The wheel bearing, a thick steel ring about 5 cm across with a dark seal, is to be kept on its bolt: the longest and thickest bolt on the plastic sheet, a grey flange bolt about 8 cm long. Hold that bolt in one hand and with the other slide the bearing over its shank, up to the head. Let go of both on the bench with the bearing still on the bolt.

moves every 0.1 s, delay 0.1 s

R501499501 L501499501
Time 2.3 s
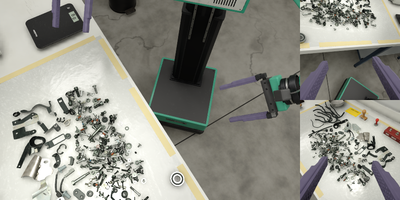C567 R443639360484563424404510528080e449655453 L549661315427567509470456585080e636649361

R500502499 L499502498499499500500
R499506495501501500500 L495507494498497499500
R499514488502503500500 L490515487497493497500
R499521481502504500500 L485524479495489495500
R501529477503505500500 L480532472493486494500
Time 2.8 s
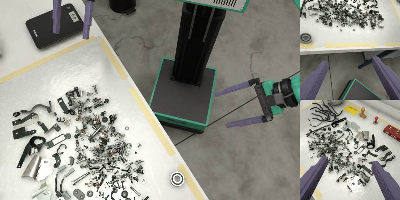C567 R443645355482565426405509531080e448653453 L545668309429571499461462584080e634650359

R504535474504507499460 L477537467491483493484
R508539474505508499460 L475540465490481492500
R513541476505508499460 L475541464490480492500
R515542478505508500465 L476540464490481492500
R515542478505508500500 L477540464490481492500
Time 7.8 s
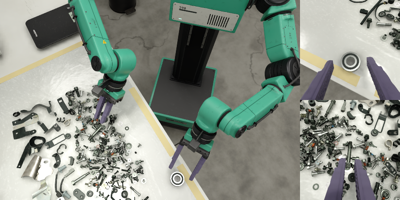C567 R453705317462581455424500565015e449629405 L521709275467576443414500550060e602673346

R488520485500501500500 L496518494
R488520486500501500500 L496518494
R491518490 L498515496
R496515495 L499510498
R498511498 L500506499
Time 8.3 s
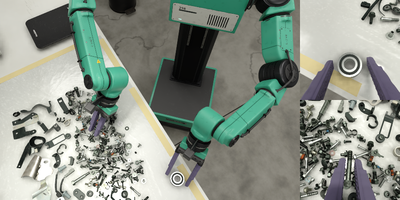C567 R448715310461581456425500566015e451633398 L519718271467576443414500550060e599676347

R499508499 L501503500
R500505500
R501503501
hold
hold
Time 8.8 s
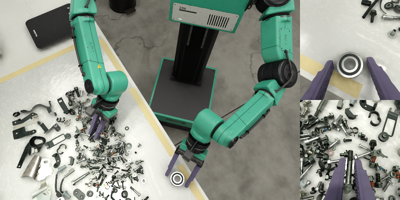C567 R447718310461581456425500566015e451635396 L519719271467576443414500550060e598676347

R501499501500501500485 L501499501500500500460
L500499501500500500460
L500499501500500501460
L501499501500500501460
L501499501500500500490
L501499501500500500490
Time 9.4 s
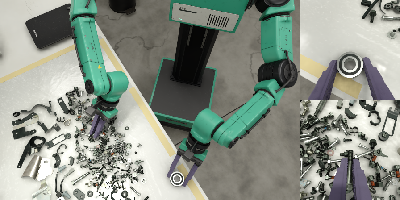C567 R447719310461581456425500567009e451635396 L519719271467575443414500550046e598676347

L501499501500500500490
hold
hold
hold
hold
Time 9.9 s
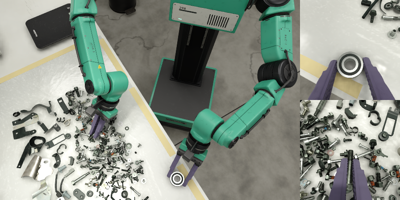C567 R447719310461581456425500566009e451635396 L519719271467576444414500550046e598676347

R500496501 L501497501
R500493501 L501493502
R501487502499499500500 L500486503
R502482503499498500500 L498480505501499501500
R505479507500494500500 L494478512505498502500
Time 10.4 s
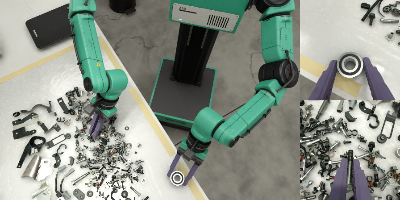C567 R447714310462581455424500565009e450633399 L518714272467576444413499550046e598674346

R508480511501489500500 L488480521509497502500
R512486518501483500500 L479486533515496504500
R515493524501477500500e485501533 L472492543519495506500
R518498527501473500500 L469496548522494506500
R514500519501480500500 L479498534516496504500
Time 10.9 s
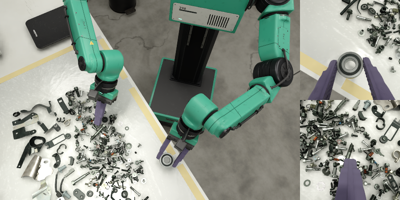C567 R454708319479581446407499536000e443633415 L507708290464587465410479539046e590671345

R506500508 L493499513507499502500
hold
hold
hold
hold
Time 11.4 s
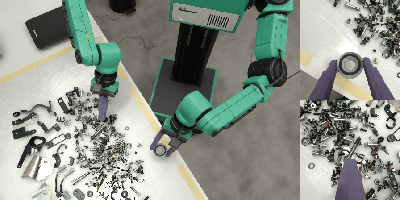C567 R456708321483582445404499529000e442634418 L505708293463588470410475537046e588671346

R500499502500501500515
R500500499500504500500
R500500495501508500500
R499501492501514499500
R497503489501520499500
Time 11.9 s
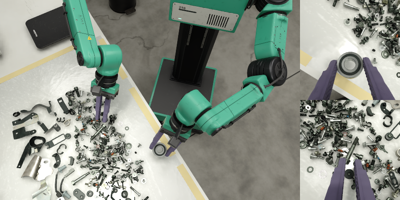C567 R455709319477582448408500540015e444631413 L505708293463588470410475537046e588671346

R496507488501521499500
R497509490501519499500
R497511493501514499500
R498512495500508500500
R498511498500503500500
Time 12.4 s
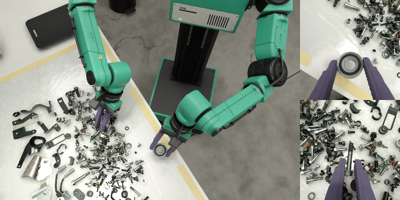C567 R452714314464584459424500565015e452630399 L505708293463588470410475537046e588671346

R499508500
R500505501
R501503500
R501501500
R501499501500500500485
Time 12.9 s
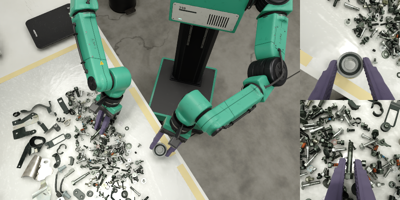C567 R452718313464584459425500566015e452631397 L505708293463588470410475537046e588671346

hold
hold
hold
hold
hold
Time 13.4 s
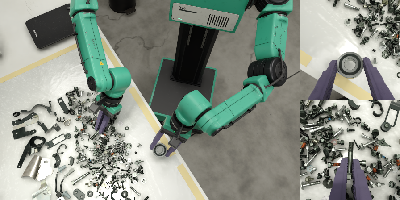C567 R452718313464584459425500566009e452631397 L505708293463588470410475537046e588671346

hold
hold
R501497501 L498499507503499501500
R501493501 L494499513507498502500
R501487501 L487499522511497503500
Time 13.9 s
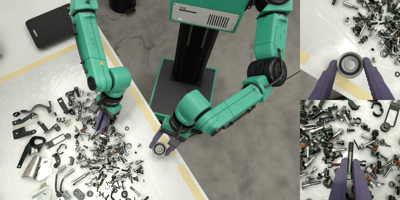C567 R452717313464584459425500566009e452631398 L503708295463589474410472534046e587671346

R502482503500498500500 L482498530516496505500
R503479506500494500500 L478498537520494506500
R505480511500490500500 L476498540523494507500
R509486518500483500500 L477497539524494507500
R512492524500477501500e480511536 L479497536525493507500
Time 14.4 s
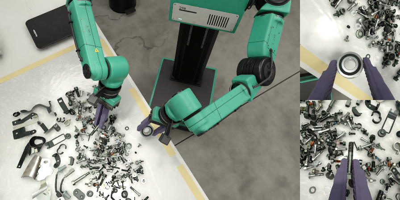C567 R454708317471584454415500553009e447629407 L491708314455589504412454511046e578673348

R514498528501473500500 L480496532525493507500
R515501530501470500500 L482496529525493507500
R517502531501469500500 L486496525524493507500
R518502532501469500500 L489496522524493508500
R518502532501469500500 L491497518523494507500
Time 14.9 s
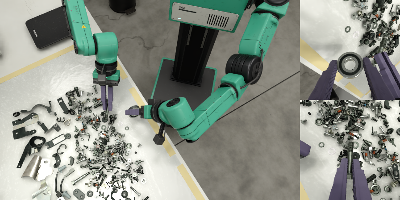C567 R462708333499584446400500501009e439644432 L482706328442573535419447476046e572676352

R517503532501469500500 L492498515521495506500
R515506531501471500500 L493500513516496505500
R513509528501475500500 L494502512511497504500
R510513521501482500500 L497502509506498502500
R507516515501488500500 L499502506
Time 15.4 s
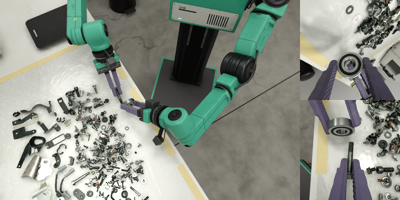C567 R469712347524584452411500455009e441664446 L478707335434557549425450457046e570680355

R504515508501493500500e500499503 L500500504
R502513504
R501508501
R500504501
hold
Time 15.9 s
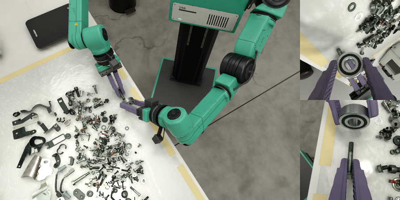C567 R470718349527585454414500449009e441664447 L477707335434557549425450456046e570681355

R501499501500500500517
hold
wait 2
L501499501
hold
hold
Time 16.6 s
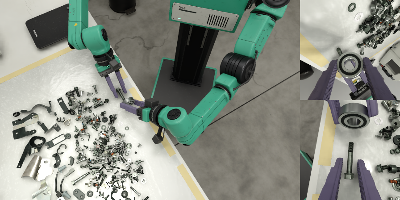C567 R470718349527585454414500449026e441664447 L477707335434557549425450457046e570680355

R500499503
R498499506499500500500
R497499509
R495500511498500500500
R495500511498500499500
R496501511499499499500
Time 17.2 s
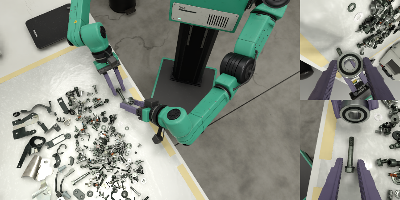C567 R468718353527584452414499449026e445671454 L477707335434557549425450457046e570680355

R497501508
R498501505
hold
hold
R501499501499500500475
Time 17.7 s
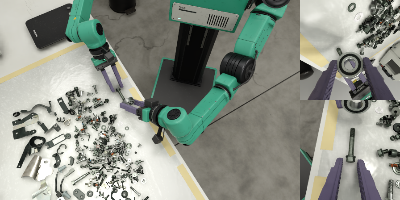C567 R466719355529583452414500449026e447673456 L477707335434557549425450457046e570680355

hold
hold
hold
hold
R501497500
R501494500
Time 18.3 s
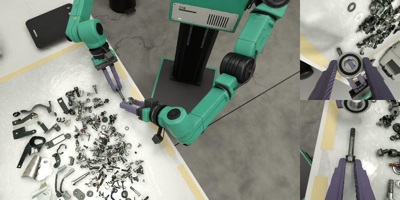C567 R466719355529583452414500449015e447673456 L477707335434557549425450457046e570680355

R502488501499501500500
R502483501498501499500
R502480502497500498500
R502480501496500498500
R502484501497500498500
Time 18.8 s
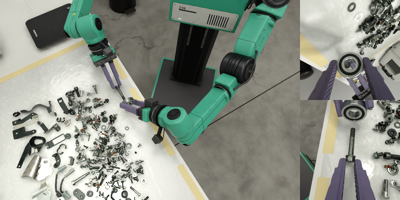C567 R466712355530581449414499449015e449675458 L477707335434557549425450457046e570680355

R502488500498500499500
hold
hold
R501499501
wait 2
L501499502
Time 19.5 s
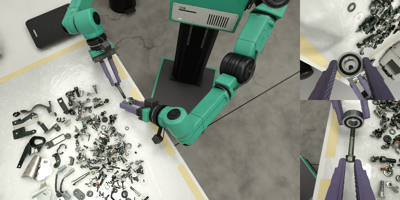C567 R466708355531579447414499449015e449676458 L477707335434557549425450457046e570680355

L500499504500500501500
L498499507
L496498510499501501500
L494498514
L493499516
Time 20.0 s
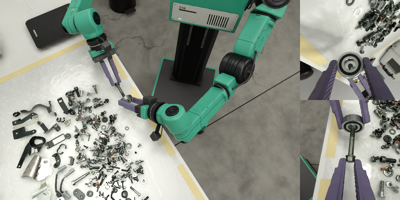C567 R467708355531579447414499449015e449676458 L475707339434557549425449458046e569682357

L492499518
L491499519
L491500518
L493500516
L495500513
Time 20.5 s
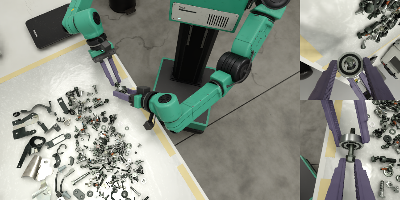C567 R466708355531579447414499449015e449675458 L470708348434557549425449458046e568686360

L497500510
L498500506
L499500503
hold
hold
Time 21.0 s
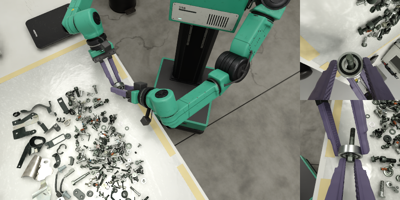C567 R466708355531579447414499449015e449675458 L468709351434557549425449458046e568687361

L502498501
hold
hold
L501499501500500500518
hold
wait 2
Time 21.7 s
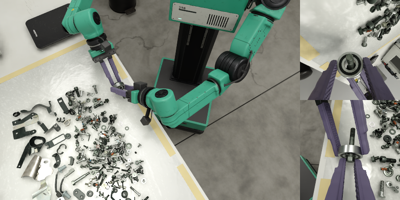C567 R466708355531579447414499449015e449675458 L468708351434557549425449458062e568687361

hold
L504497499
R501498500499501499500 L507494497
R500497497499504499500 L513489494
R498496492499508500500 L519484490e508500496
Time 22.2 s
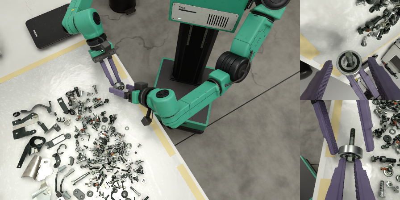C567 R466708355531578446413500451015e449676458 L470707350434557549425449458064e570687359

R496495484499513501500 L525480483
R493494477499519501500 L530480477
R489493471498525500500 L533481470
R488492467498528500500 L533484467
R487493466498530500500 L530487469
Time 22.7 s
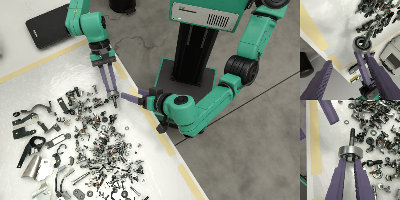C567 R462706343510578438402499482015e442666449 L484697337433557549425449458064e576683354

R486495467497530501500 L526490473
R486497468497530501500 L519493481
R486499469498530500500e506436439 L513495488
R488501470498528500500e515454438 L507497495
R491503472498526500500e519471442
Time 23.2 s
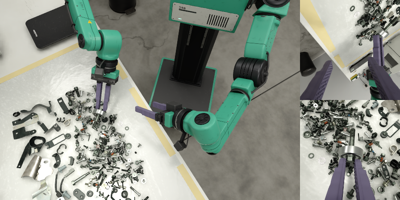C567 R454705325475576440407499537015e441635421 L494693326434557549425449458064e579678350

R492505478498522500500
R495508484499516500500
R497511490500510500500
R499513495501506499500
R500512499502503498500
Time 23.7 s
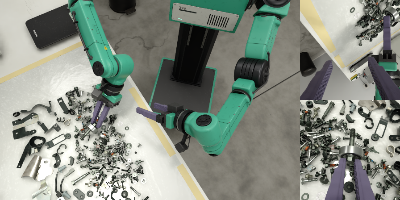C567 R450710315458576450423499564015e448632403 L494693326434557549425449458064e579678350

R501510501503501497500
R501506502505500495500
R501502502507499494500
R502500502509499493500e503499495
R502499502509500492500
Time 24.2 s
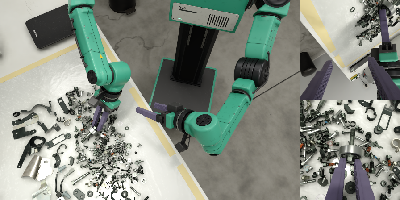C567 R450715316464584459424499564015e449633401 L494693326434557549425449458064e579678350

R502498501508500493500
R501498501507500494500
R501498501505500496500
R501498501503500497500 L502499501
R501499502 L502499501
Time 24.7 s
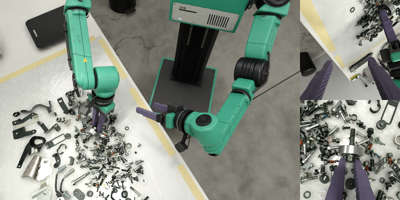C567 R450715316475592470424500564015e449634400 L494693326434557549425449458064e579678350

hold
hold
hold
R501499501500500500513
hold
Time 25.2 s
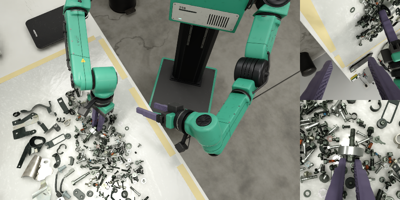C567 R450715316476592471424500564015e449635400 L494693326434557549425449458064e579678350

hold
hold
R502498501
R503496502
R504492505499500501500
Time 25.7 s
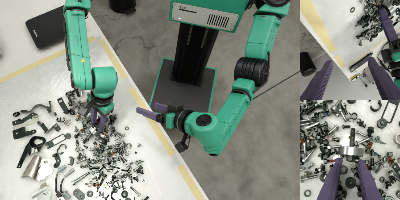C567 R451714316476592471423500564028e449634400 L494693326434557549425449458064e579677350

R506486508
R509478510497500503533
R511469512496500504500
R512465514495500505500
R511465513494500505500
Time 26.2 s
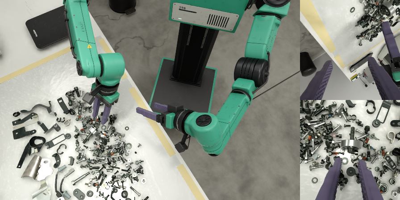C567 R455702321470589465423500564060e448628407 L494693326434557549425449458064e579677350

R509470511495500505500
R507479508497500504500
R504488504498500502500
hold
hold
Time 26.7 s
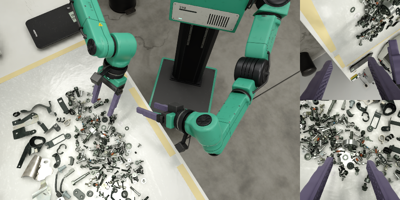C567 R458692324466585459423500564061e448624412 L494693326434557549425449458064e579677350

R501499501
hold
hold
hold
R502499501
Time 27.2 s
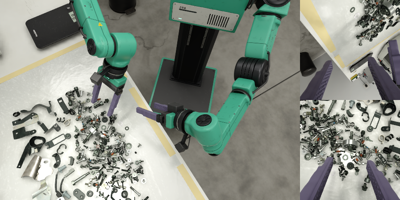C567 R458692324466585459423500564061e448624412 L494693326434557549425449458064e579677350

hold
hold
hold
hold
hold
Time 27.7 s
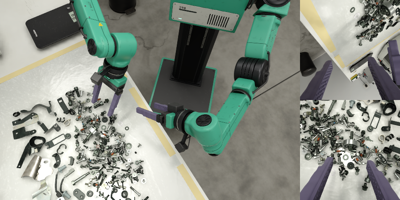C567 R458692324466585459423500564061e448624412 L494693326434557549425449458064e579677350

done
